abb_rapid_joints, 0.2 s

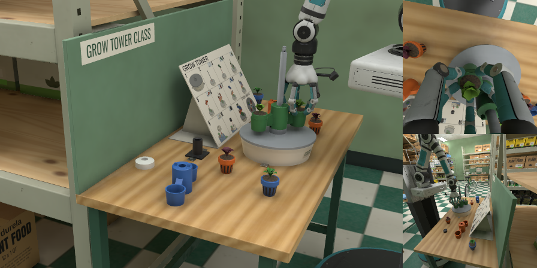R joints -19 21 142 1 17 -39, 357 106 145, -1 0 -100, 53 85 0, 45, tips 0 -29 146, 29 -9 146, 19 25 147, -18 25 146, -29 -9 146. Torso joints 713. Base. Camera -341 1500 655, 58 -73 -37, -78 -62 2
MoveAbsJ [-19.3,21.3,142.5,0.7,16.5,-39.0], vmax, fine, tool0;
g_MoveTo 44.6;
Set_thumb [0.0,-29.1,146.2];
Set_index [28.6,-9.3,146.0];
Set_middle [18.5,24.9,146.6];
Set_ring [-17.8,25.1,146.2];
Set_little [-28.6,-8.7,145.7];
Set_torso [712.8];
Set_base [0.0,0.0,0.0];

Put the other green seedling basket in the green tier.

MoveAbsJ [-19.3,21.2,142.4,0.6,16.5,-39.0], vmax, fine, tool0;
g_MoveTo 40.9;
Set_thumb [0.0,-30.2,146.2];
Set_index [29.7,-9.3,146.1];
Set_middle [19.5,25.0,146.6];
Set_ring [-17.8,25.1,147.2];
Set_little [-29.7,-8.7,145.8];
Set_base [0.0,-0.1,0.0];
